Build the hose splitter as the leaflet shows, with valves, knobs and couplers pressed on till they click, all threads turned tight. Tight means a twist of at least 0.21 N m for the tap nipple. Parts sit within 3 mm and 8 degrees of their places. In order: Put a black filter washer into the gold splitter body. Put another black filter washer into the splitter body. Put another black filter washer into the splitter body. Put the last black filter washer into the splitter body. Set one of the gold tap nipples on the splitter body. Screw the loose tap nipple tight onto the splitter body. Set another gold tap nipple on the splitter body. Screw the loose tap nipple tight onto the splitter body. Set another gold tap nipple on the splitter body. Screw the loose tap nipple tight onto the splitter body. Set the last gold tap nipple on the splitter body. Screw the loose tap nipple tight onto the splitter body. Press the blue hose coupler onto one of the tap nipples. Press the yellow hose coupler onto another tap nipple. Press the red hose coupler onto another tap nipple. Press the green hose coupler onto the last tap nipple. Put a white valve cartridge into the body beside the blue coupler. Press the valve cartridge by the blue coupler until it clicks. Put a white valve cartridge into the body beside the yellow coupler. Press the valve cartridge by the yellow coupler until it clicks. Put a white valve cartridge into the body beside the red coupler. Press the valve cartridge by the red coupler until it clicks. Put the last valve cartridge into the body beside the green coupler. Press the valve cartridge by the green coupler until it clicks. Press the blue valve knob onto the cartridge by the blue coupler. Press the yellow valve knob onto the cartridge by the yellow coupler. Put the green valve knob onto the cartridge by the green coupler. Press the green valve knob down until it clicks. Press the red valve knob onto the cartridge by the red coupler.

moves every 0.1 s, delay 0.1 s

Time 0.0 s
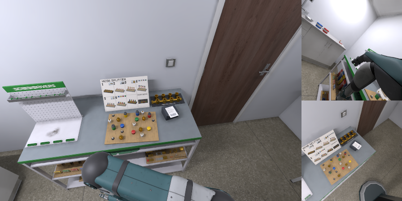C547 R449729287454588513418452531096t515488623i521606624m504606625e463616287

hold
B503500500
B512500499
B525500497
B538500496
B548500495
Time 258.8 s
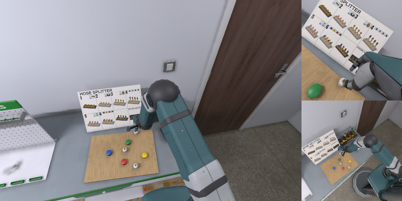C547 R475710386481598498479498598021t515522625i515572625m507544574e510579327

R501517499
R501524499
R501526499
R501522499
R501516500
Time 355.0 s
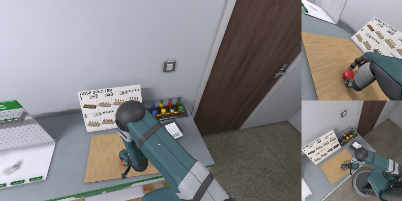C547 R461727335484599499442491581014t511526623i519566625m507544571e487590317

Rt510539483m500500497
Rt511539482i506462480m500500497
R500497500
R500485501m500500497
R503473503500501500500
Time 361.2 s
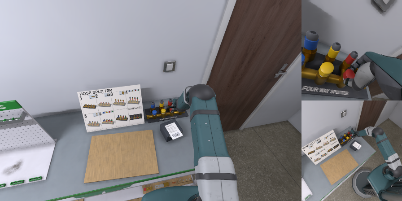C547 R543715429488599511519492598015t516526623i515566625m507545563e546595342

Rt500497500i500503500
Rt500495500i500504500
R501500500t500494500i500504500m500499505
Rt500497501i501504500m500498507
Ri500501500m500498507
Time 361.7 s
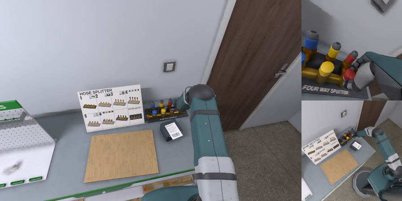C547 R543716429488599511519492598023t515520623i515573625m507544566e546596342

Rt500501501i500499500m499500506
R500499501m499501504
Rt500501500m500501503
hold
Rm500500501
hold
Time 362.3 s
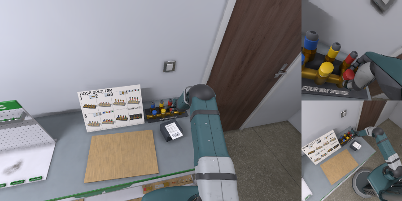C547 R543715429488599511519492598022t515521624i515573625m506543574e546596342

R500493500
R500481500
R500467499
R500456498
R500450495500498498500
R500448490500496496500
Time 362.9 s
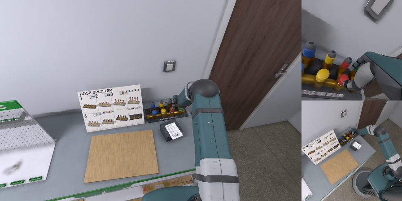C547 R543703429488599511519491598022t515521624i515572625m506543574e546586338

R499450484499494494500
R499452480499492493500
R499458479499492493500
R499467483499493494500
R499480489499495496500
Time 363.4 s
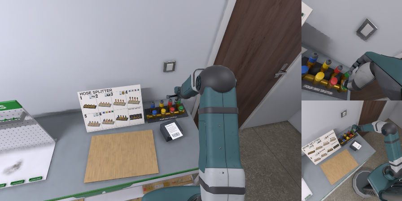C547 R543678421497599511507490599022t515521624i515572625m506543574e545565326

R499492495
hold
hold
hold
hold
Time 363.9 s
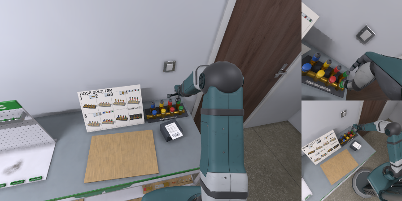C547 R543673417500600510502490599022t515521624i515572625m506543574e545561322

hold
hold
hold
hold
hold
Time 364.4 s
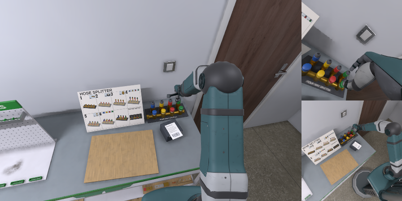C547 R543673417500600510502490600022t515521624i515572625m506543574e545561322

hold
hold
hold
hold
hold
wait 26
done
